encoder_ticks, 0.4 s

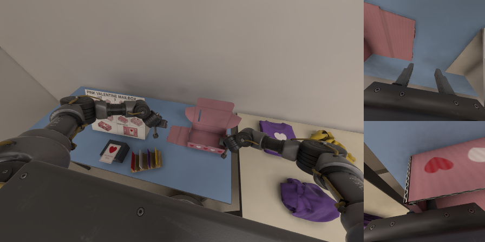R joints 59 24 -100 81 -38 -46 130, 574 -173 21, 48 -1 -88, 0 100 -1, 9. L joints 62 39 -94 93 -46 -41 129, 574 268 85, 46 0 -89, -1 100 -1, 54. Torso joints 826. Base. Camera 120 19 775, 60 14 -79, 23 -97 0
2717,2324,906,2970,1610,1530,3524,9,2759,2496,978,3109,1525,1577,3511,54,826,0,0,2048

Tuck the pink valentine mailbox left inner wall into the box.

2712,2326,885,2966,1656,1519,3499,0,2728,2449,953,2982,1595,1640,3436,54,825,0,0,2048
